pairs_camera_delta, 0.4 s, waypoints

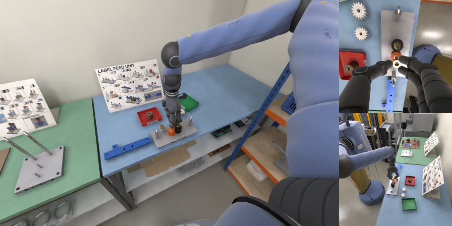R 11 43 744, 0 72 69, 44 62 -65, 13, tips 0 -18 176, 15 17 178, -15 18 177. Base. Camera 674, 0 -72 -70

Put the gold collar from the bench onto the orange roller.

position x=+0 y=+4 z=+4 rotation rx=+0.1 ry=+0.0 rz=+0.0 grip=-6 thumb thumb_x=+0 thumb_y=+3 thumb_z=-1 index index_x=+0 index_y=-2 index_z=+0 middle middle_x=+0 middle_y=-3 middle_z=+0 | base forward=+0 left=+0 turn_left=+0.0
